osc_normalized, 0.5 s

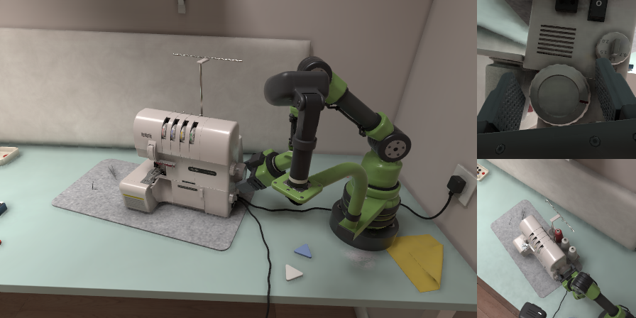R 284 191 119, 76 20 -62, -46 84 -29, 73. Camera -202 713 581, 61 -62 -49, -69 -72 4

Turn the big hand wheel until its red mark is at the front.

[-0.232, -0.080, 0.157, -0.134, 0.251, -0.099, -1.00]
